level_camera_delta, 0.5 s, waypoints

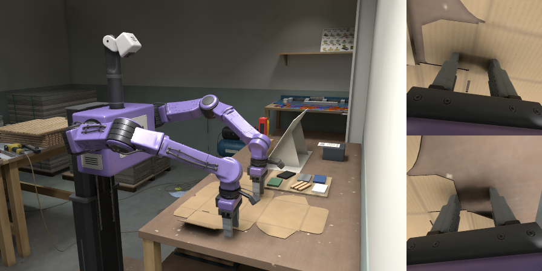R 85 553 998, 5 99 9, -42 11 -90, 50. L 222 559 1296, 0 100 0, -44 0 -90, 50. Base. Camera 574, 0 23 97, 100 1 0

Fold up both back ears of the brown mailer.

R501501500500500500500 L477503468500498500501 B500500500
